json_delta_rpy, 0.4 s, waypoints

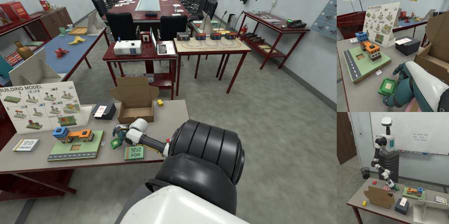R 476 -293 41, 30 52 -80, 87 -48 1, 45, tips 15 6 124, 15 88 125, 6 44 74, -10 40 66, -22 39 59. Base. Head -65 48. Camera 26 -73 729, 28 -60 -74, -90 -43 0

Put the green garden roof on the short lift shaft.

{"arm": {"position": {"x": 4.7, "y": 8.1, "z": -26.3}, "rotation": {"roll": 0.5, "pitch": 0.3, "yaw": 0.5}, "thumb": {"thumb_x": 0.0, "thumb_y": -0.3, "thumb_z": 0.0}, "middle": {"middle_x": 0.0, "middle_y": 0.1, "middle_z": 0.0}, "ring": {"ring_x": 0.0, "ring_y": 0.0, "ring_z": 0.1}, "little": {"little_x": 0.2, "little_y": 0.0, "little_z": 0.1}}, "base": {"forward": 0.1, "left": 0.0, "turn_left": 0.0}}
